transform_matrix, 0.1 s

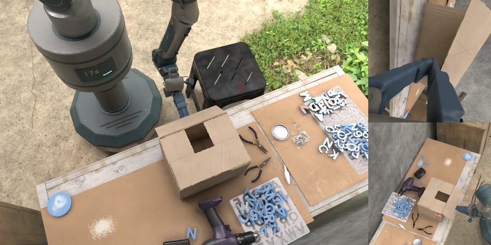R 451 247 85, 93 -4 -38, 38 -1 93, 0. Camera 863 62 1065, -37 16 -91, 40 92 0
matrix: 0.044 0.377 0.925 0.451 0.999 -0.014 -0.042 0.247 -0.003 0.926 -0.377 0.085; gripper: 0.000

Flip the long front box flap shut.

matrix: 0.037 0.378 0.925 0.466 0.999 -0.012 -0.035 0.246 -0.002 0.926 -0.378 0.086
